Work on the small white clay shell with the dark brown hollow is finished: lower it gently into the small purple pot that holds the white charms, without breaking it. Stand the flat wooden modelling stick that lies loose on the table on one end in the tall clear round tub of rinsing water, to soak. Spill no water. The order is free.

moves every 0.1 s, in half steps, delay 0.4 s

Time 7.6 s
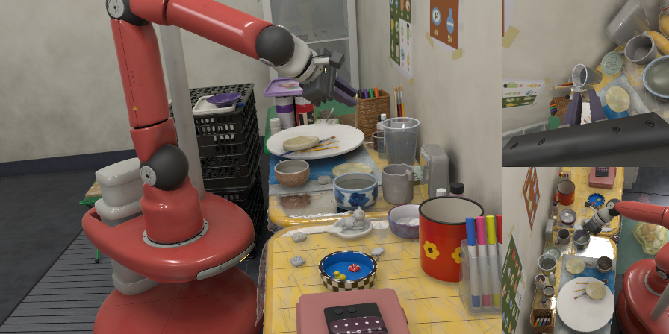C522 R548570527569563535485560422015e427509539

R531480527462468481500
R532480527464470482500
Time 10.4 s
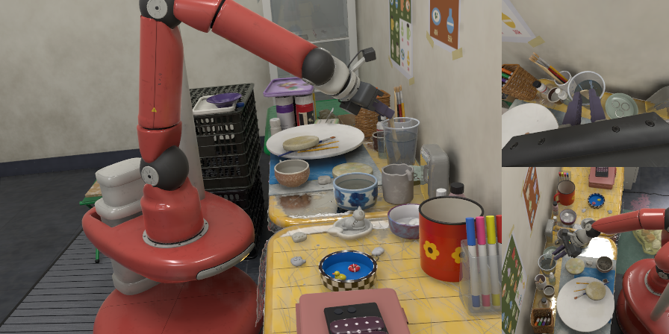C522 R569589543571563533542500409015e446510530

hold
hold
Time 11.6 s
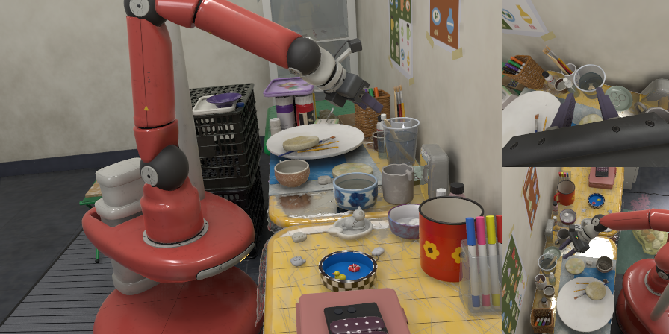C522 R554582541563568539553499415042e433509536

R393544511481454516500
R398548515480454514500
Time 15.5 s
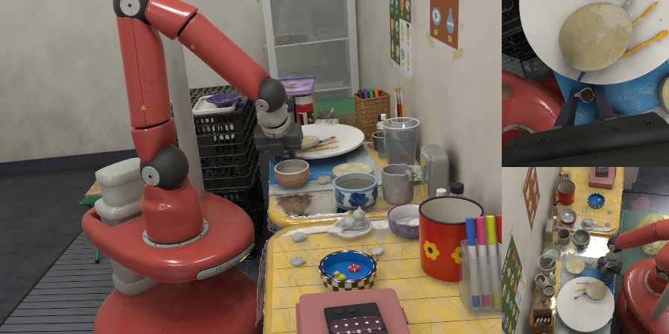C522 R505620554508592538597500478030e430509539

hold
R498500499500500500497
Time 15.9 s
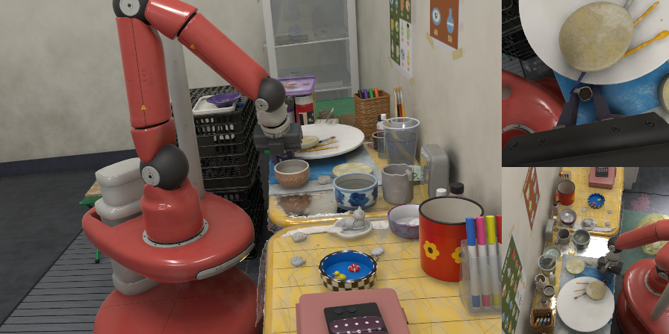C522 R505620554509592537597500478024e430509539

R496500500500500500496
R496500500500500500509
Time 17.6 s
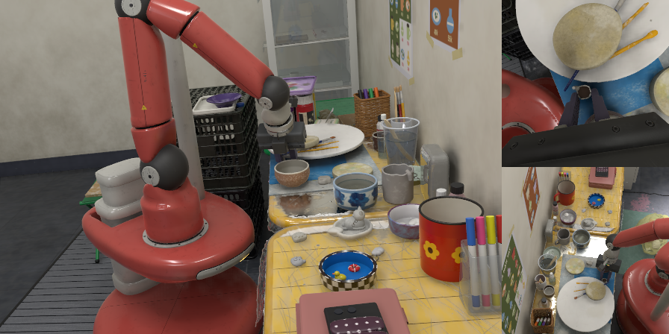C522 R508617552508592538597501478023e430509538

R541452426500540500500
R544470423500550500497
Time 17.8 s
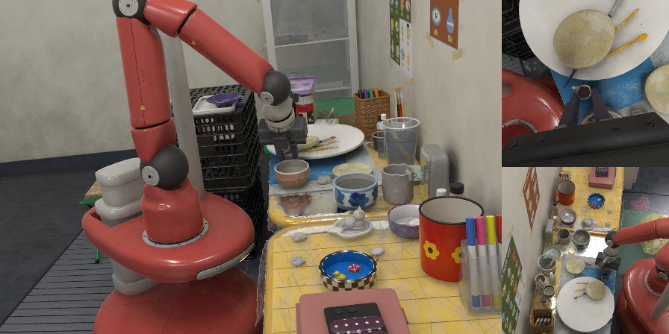C522 R509612550508592537597500477024e428509539

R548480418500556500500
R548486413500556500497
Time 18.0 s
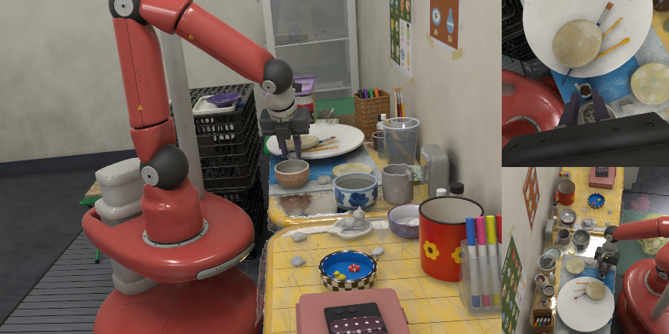C522 R512605544511592537595500470022e427509540

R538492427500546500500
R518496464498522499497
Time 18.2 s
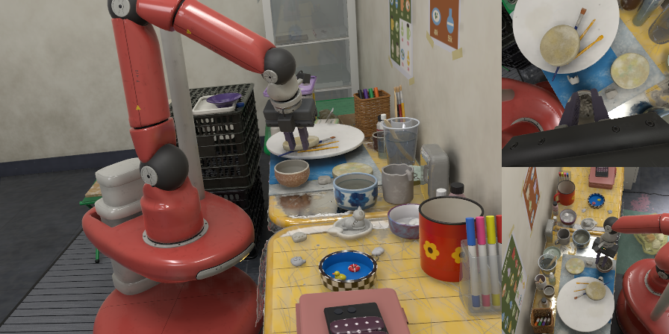C522 R517600536517592534589500455022e428509539

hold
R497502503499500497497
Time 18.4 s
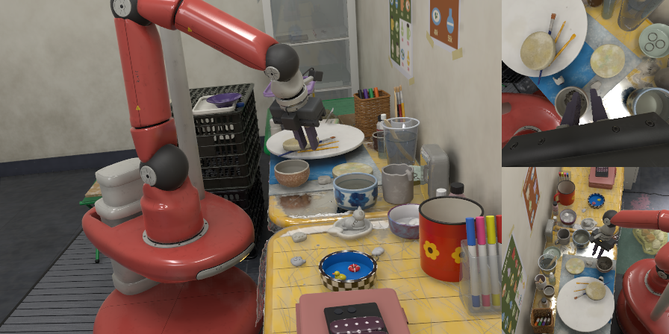C522 R522598529522592531581501441019e430509538

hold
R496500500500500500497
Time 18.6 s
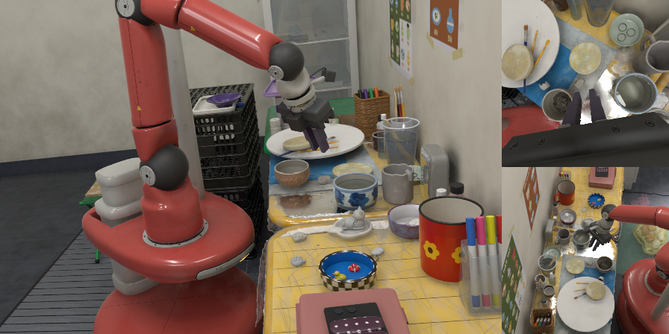C522 R527597520528592526567501426013e433509536

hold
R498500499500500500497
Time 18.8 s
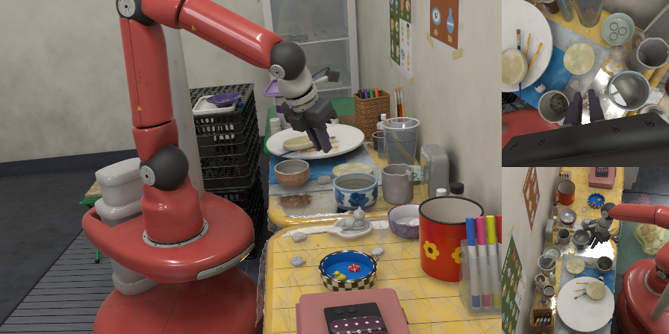C522 R527597520529592526567500425010e432509536

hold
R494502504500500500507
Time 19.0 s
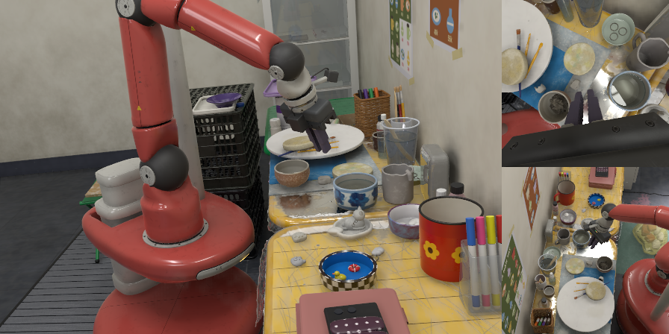C522 R527597520529592526567500425004e432509536

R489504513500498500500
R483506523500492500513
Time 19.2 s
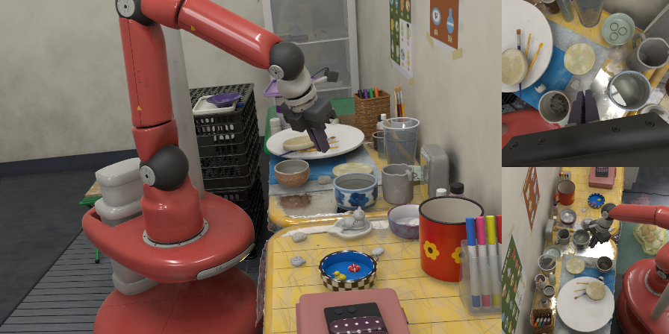C522 R527597520529592526567500425000e432509536

R472508534500480500500
R463510548500468500513
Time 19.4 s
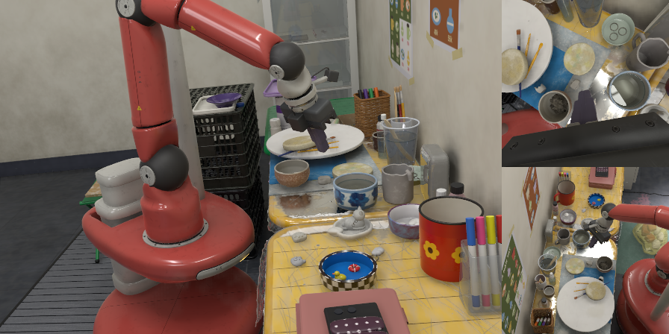C522 R527597520529592526566500425000e432509536

R455510558501458498500
R451510563501452498512
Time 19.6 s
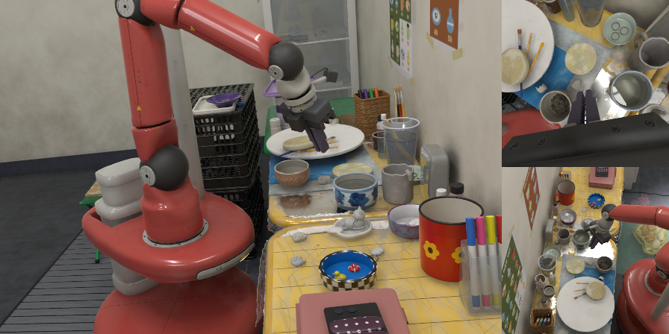C522 R526597522528592526568500426011e431509537

R451514563502452501500
R457518558502456501503
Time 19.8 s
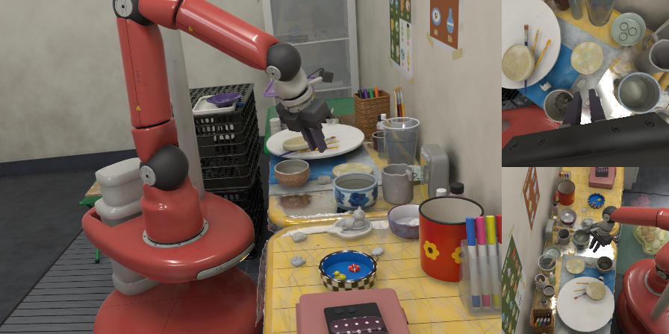C522 R523598526526592528574500433022e429509539

R468522546500464500500
R479522533500476500500
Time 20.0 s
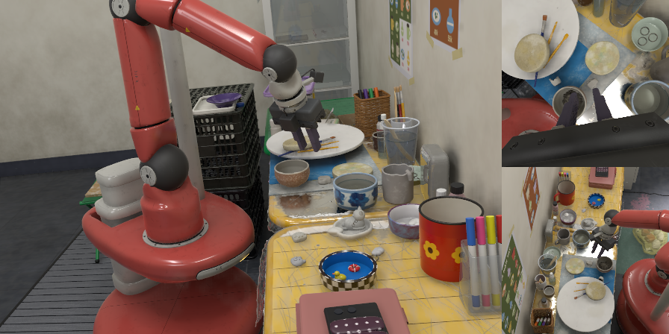C522 R518599533521592533584499446035e426509540

R488522521502488501500
R495518513
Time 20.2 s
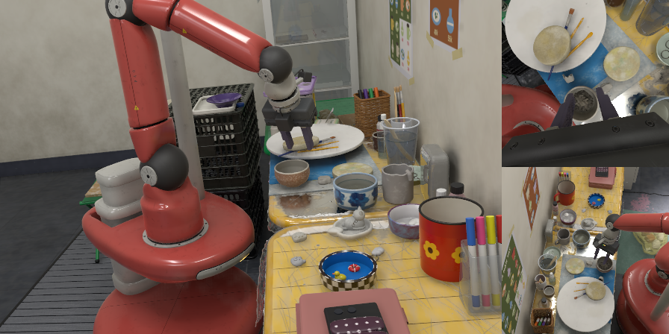C522 R513601540515592536593500462043e425509541

R498510506
R497504501
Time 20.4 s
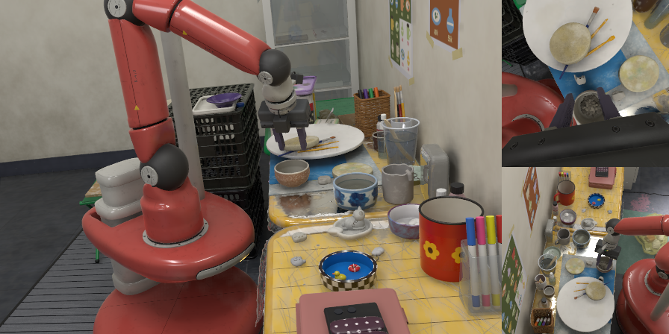C522 R511603543511592537596500472043e425509541

hold
hold
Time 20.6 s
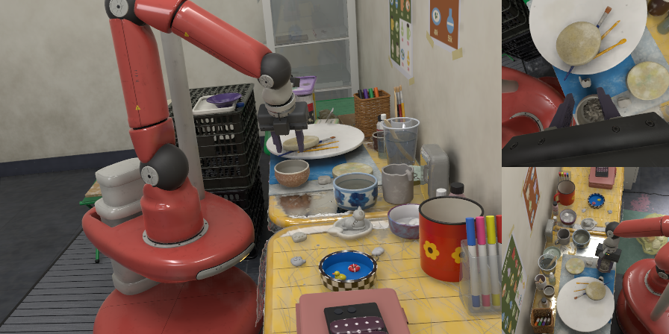C522 R509606546509592539597500477043e426509540

R499504502496502500500
R498510506493506502500
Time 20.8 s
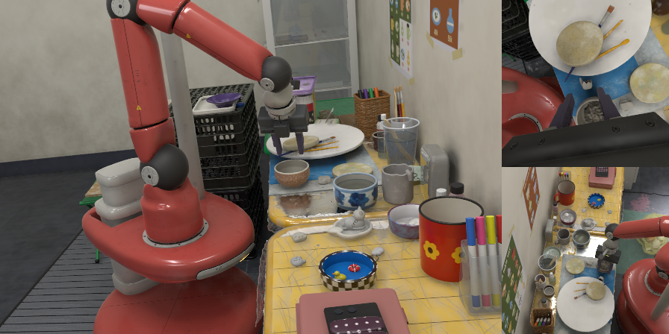C522 R509606547509592539597500477043e426509540

R498520510491508501500
R501528513491510501500
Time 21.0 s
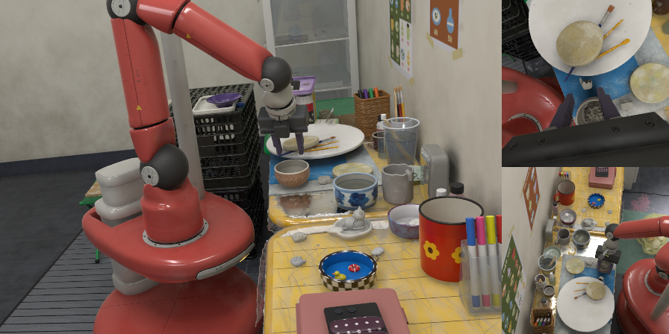C522 R509607547509592539597500477043e426509540

R501536513495508502500
R500538513497502501500
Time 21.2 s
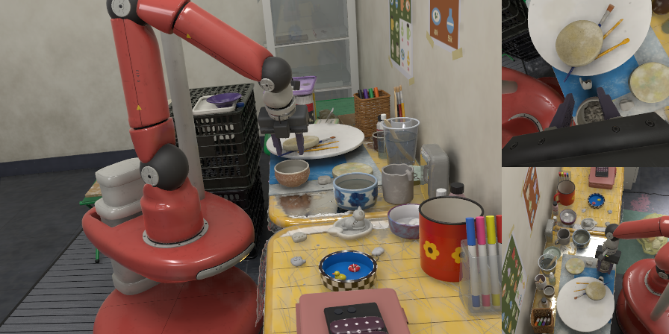C522 R510607547509593537597500476043e426509540

R500532511
R499526508
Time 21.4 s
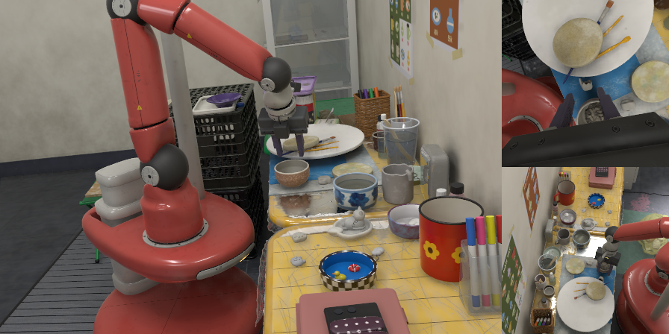C522 R510610549510594533596500473043e427509540

R498520506
R499514504
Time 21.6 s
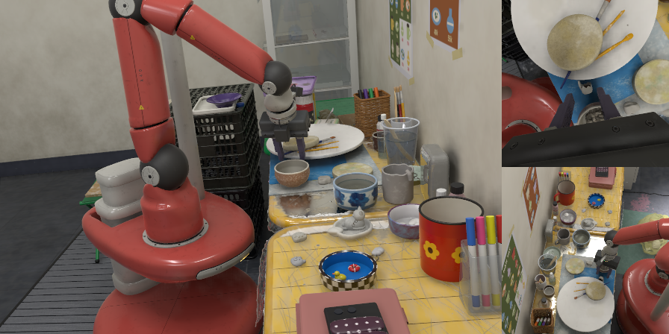C522 R510614550509594532596500471043e430509539

R499508502
hold
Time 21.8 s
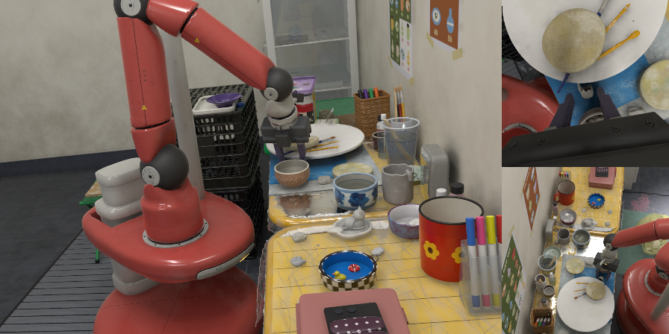C522 R510617551509595531596500471043e432509538

hold
R496500499500500500497
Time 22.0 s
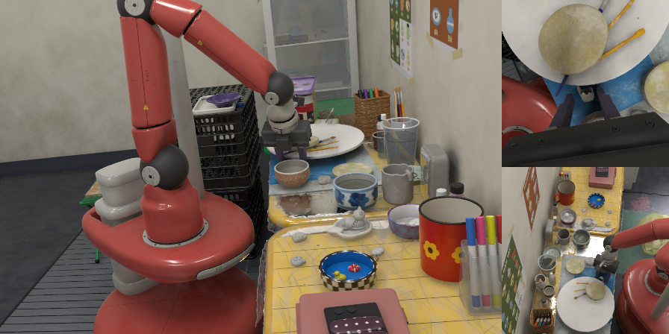C522 R511619552509595531596500471043e433509537

hold
hold
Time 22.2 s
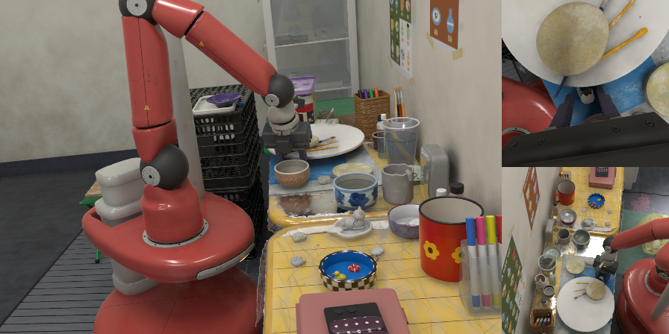C522 R511620552510595531596500471043e434509537

R498500499500500500497
hold
R498502499500500500497
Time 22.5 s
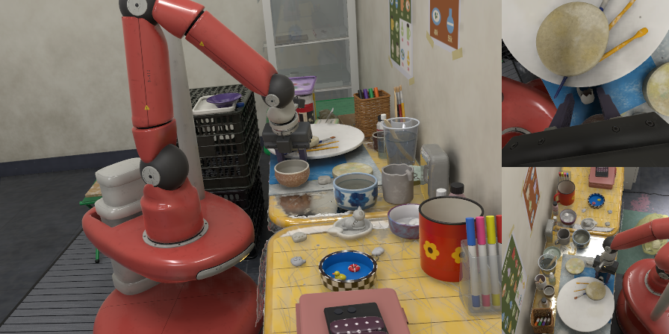C522 R511620552509595531596500471040e434509537

hold
R496500500500500500497
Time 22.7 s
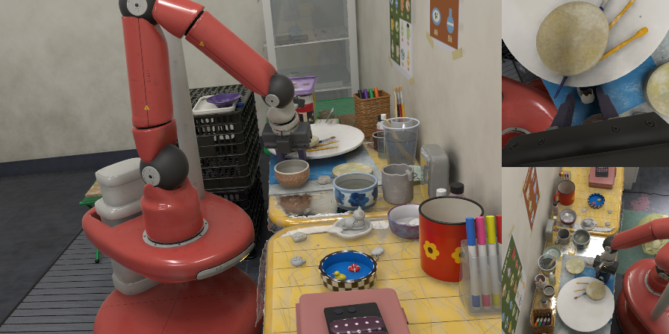C522 R511620552509595531596500471037e434509537

hold
R498500499501500498497
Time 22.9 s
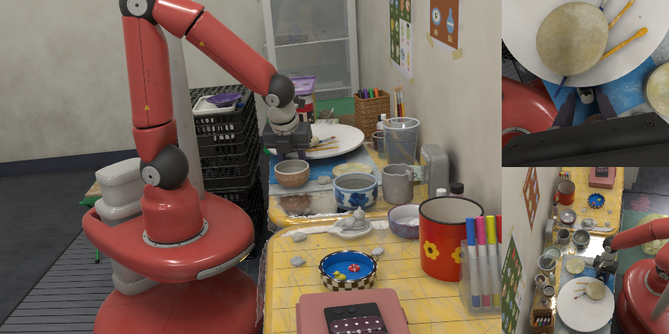C522 R511620552509595531596500471034e434509537

hold
R496500499500500500497
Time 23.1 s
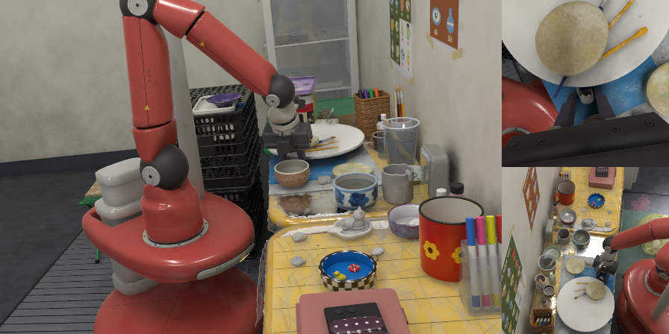C522 R511620552509595531596500471031e434509537

hold
R497500501500500500497
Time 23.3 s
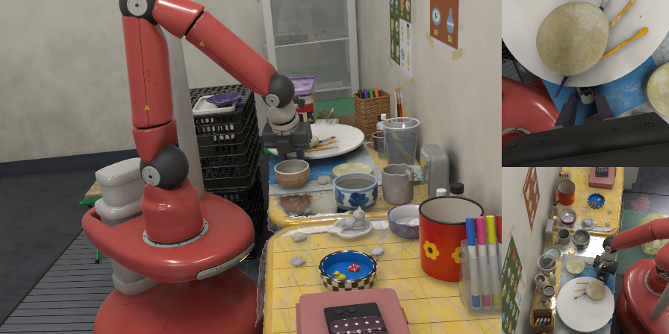C522 R511620552509594531596500471028e434509537

hold
R498502499
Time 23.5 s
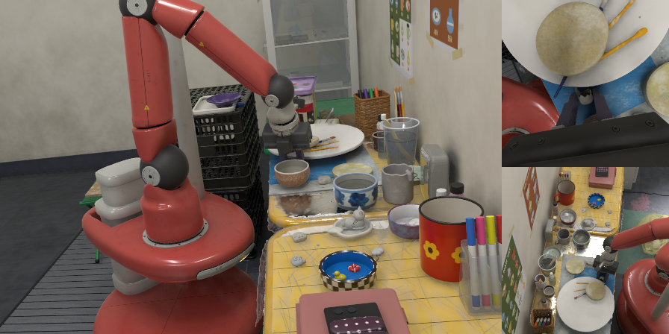C522 R511620552510594532596500471025e434509537

hold
hold
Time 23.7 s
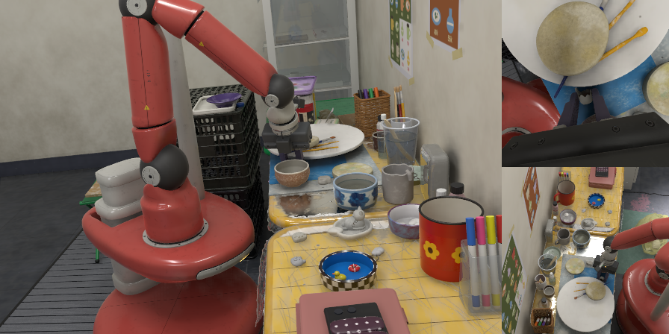C522 R511620552510594532596500471024e434509537

R495492496
R495478492
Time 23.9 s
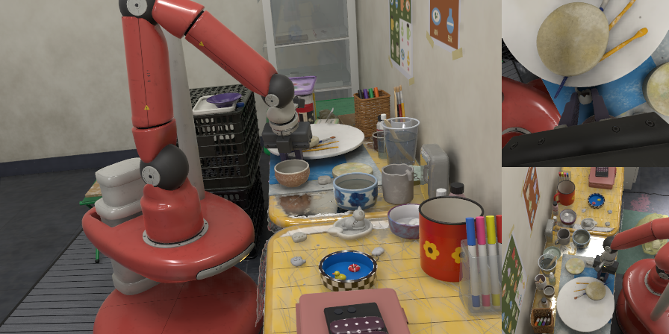C522 R511620552509594532596500471023e434509537

R495460485
R495444479500502500500
R501432464500512500500
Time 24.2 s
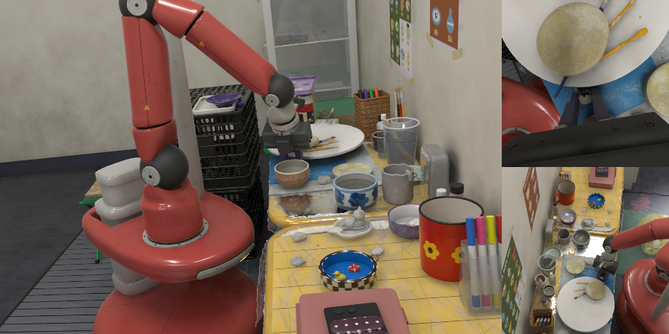C522 R511619552509594532596500471023e433509538

R513426449500526500500
R524440441500540500500
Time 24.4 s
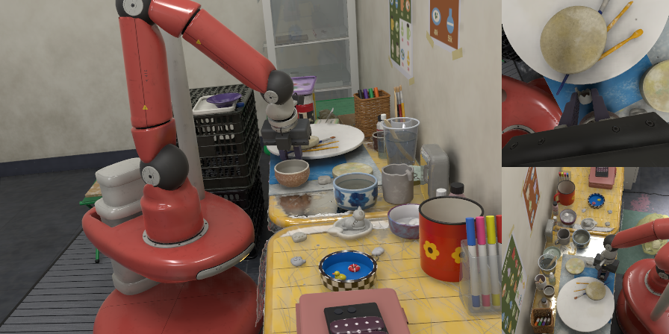C522 R510615550510594532596500471023e430509539

R532460437500550500500
R538474433500554500500
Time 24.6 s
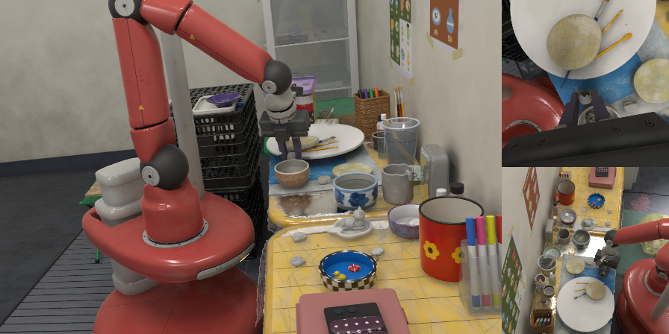C522 R511607547511594531594500467023e425509541

R541480430500554500500
R543482426500556500500
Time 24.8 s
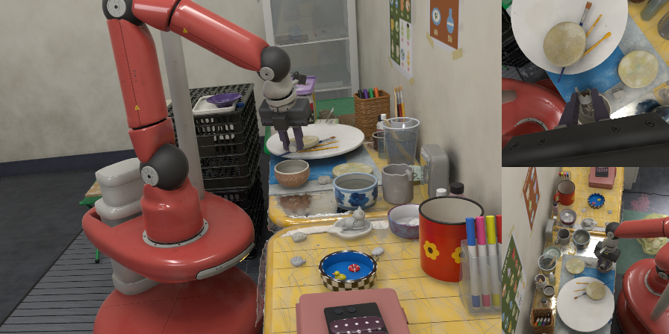C522 R513600540515594529589500454023e423509542

R543486424498556499500
R546490423498554499500
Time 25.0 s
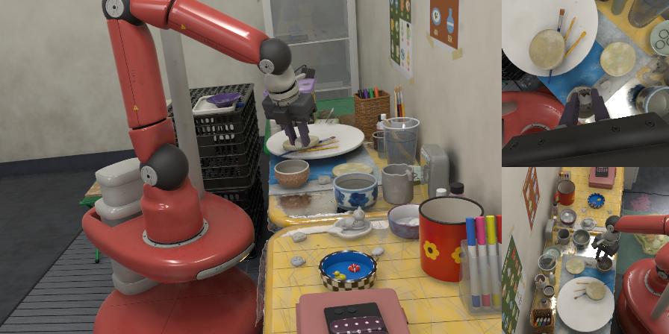C522 R518597533521594526577500436023e424509542

R547492421500554500500
R547494421500554500500
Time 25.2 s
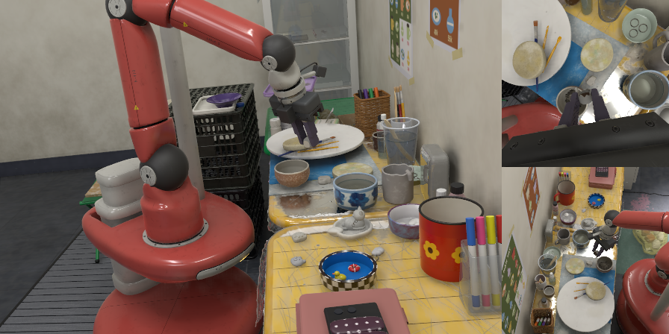C522 R523595525526594521562501421023e427509540

R547498421498556499500
R546502423498556499500
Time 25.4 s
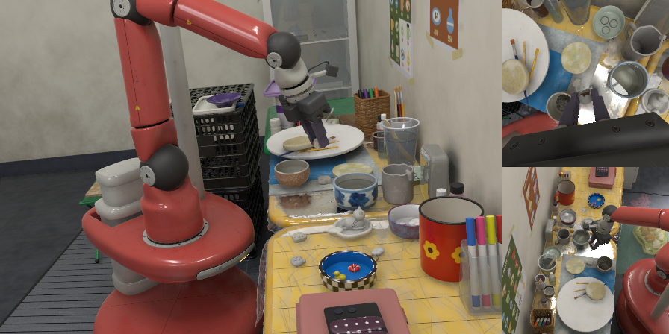C522 R528593517529595515544500410023e431509538

R544504423498556499500
R544506423498554499500
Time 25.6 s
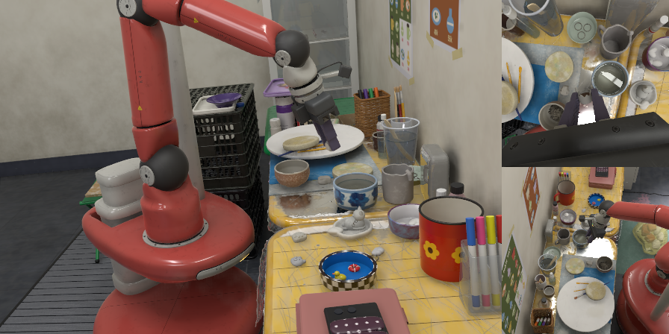C522 R534593508531595509524501403023e435509534

R543510426501554498500
R542516428501556498500
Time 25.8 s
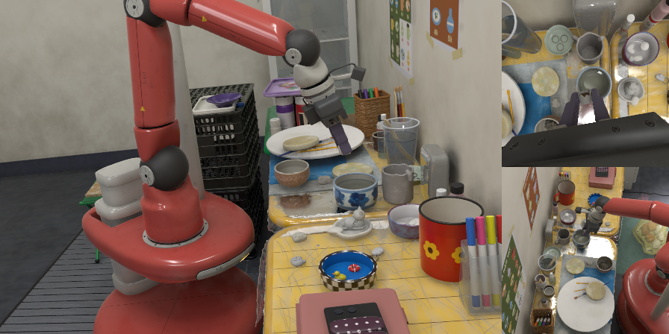C522 R540593499532595501503500400023e440509530

R539518431498556499500
R535524436498552499500
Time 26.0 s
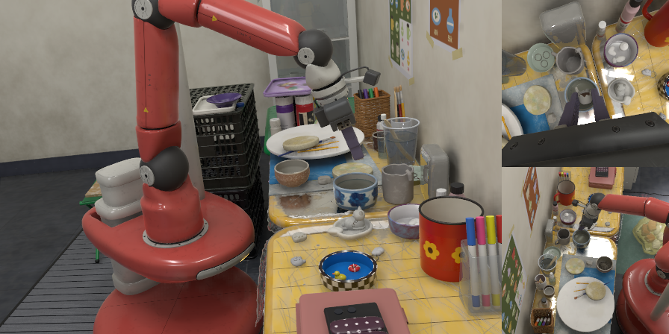C522 R545593491532595494482500402023e445510526

R532528444498548499500
R526534454498540499500
